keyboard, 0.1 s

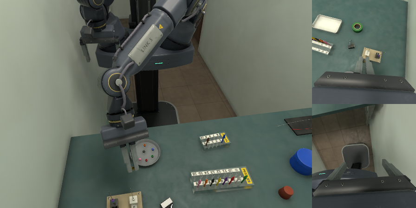R -206 412 663, 0 100 0, -100 0 -7, 110. L -63 476 242, 18 82 -54, -95 0 -32, 7. Camera 599, 0 71 70, 100 0 0

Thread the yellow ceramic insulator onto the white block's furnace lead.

L> r3 s14 e1 x3
